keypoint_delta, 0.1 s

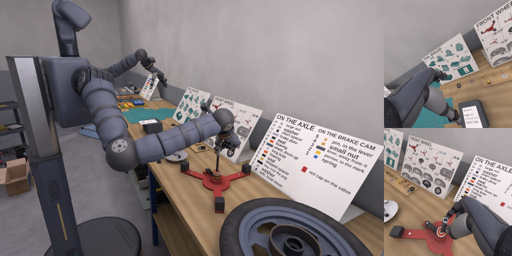R 118 361 759, -27 91 32, 77 0 64, 4, tips 15 32 124, 16 57 126, 7 45 62, -10 43 56, -22 42 51. L -216 204 1370, 0 100 0, -75 0 -67, 96, tips 15 12 123, 21 -106 124, 4 -106 125, -13 -107 122, -28 -104 102. Base. Camera 523, 1 34 94, 100 -2 0

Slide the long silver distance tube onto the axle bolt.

R500522500504500503497500497t502516495i503485494m500500501r500499500l501500500 L500500500 B500500500
